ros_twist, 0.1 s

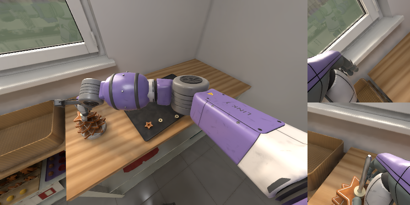R 460 276 124, -17 37 -91, 91 42 0, 16, tips 18 25 106, 18 68 108, 6 44 68, -10 41 61. L 441 447 345, 0 -1 -100, -99 -17 0, 96, tips 15 12 123, 21 -106 124, 4 -106 125, -13 -107 122. Base. Camera 141 -10 508, 68 -9 -73, -13 -99 0

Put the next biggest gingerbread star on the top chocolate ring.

right_twist: {linear: {x: 0.006, y: -0.012, z: 0.022}, angular: {x: 0.00, y: 0.00, z: 0.00}}
right_gripper: {position: 0.018}
right_thumb: {thumb_x: 0.000, thumb_y: 0.000, thumb_z: 0.000}
right_index: {index_x: 0.000, index_y: 0.000, index_z: 0.000}
right_middle: {middle_x: 0.000, middle_y: 0.000, middle_z: 0.000}
right_ring: {ring_x: 0.000, ring_y: 0.001, ring_z: 0.012}
left_twist: {linear: {x: 0.000, y: 0.000, z: 0.000}, angular: {x: 0.00, y: 0.00, z: 0.00}}
left_gripper: {position: 0.096}
left_thumb: {thumb_x: 0.000, thumb_y: 0.000, thumb_z: 0.000}
left_index: {index_x: 0.000, index_y: 0.000, index_z: 0.000}
left_middle: {middle_x: 0.000, middle_y: 0.000, middle_z: 0.000}
left_ring: {ring_x: 0.000, ring_y: 0.000, ring_z: 0.000}
cmd_vel: {linear: {x: 0.000, y: 0.000}, angular: {z: 0.00}}
